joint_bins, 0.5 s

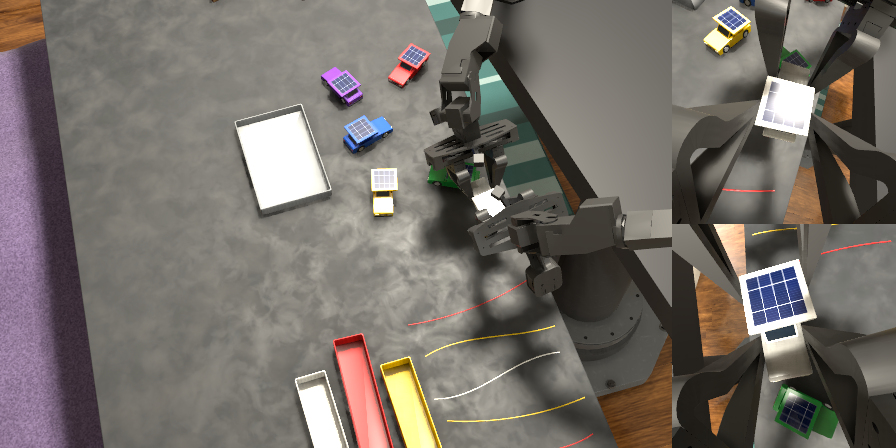R joints 51 35 72 28 48 126, 384 37 912, 1 56 -83, 100 0 1, 34. L joints 37 18 101 51 45 97, 387 84 933, -1 -68 -73, -100 -3 4, 44. Camera 852 690 2202, -15 -47 -87, -92 38 -5

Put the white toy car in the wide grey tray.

124 128 128 129 127 127 113 123 133 128 154 128 96 131
